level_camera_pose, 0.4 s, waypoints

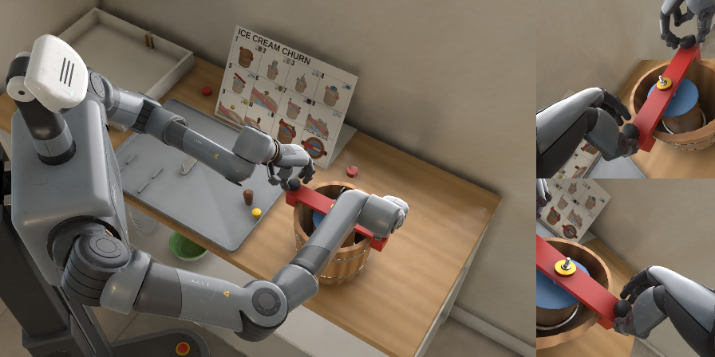R 248 1336 869, 0 100 0, 50 0 87, 35, tips 16 21 124, 26 72 125, 6 72 124, -13 40 63. L 41 1329 1005, 1 100 0, -86 0 -51, 35, tips 18 -20 124, 26 -72 125, 6 -72 124, -13 -40 61. Base. Camera 1572, -2 79 61, 100 2 0
R562834467500600500550500587035t500500500i500500500m500500500r500500500 L510832501501600500414500449035t500500500i500500500m500500500r500500500 B500500500

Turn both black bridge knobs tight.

R561834468499600501501499600025t501504500i500494500m500494500r500500504 L510832501501600501450501413027t499498500i500506500m500505500r500500505
